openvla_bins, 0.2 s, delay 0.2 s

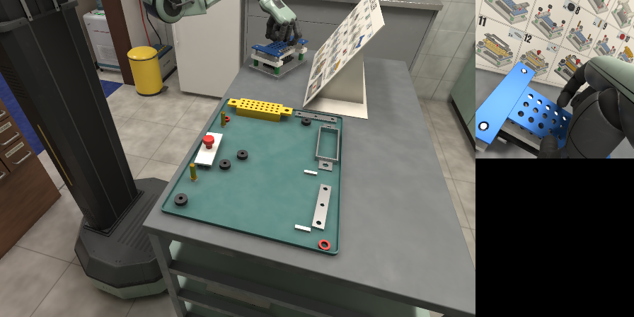R 161 -422 1064, 2 71 70, 74 46 -49, 29, tips 22 23 130, 23 89 131, 8 54 76, -14 52 67. Camera 1370, 1 -74 -68

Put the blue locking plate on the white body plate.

128 132 131 128 128 128 30 128 128 128 128 128 128 128 128 128 128 128 128
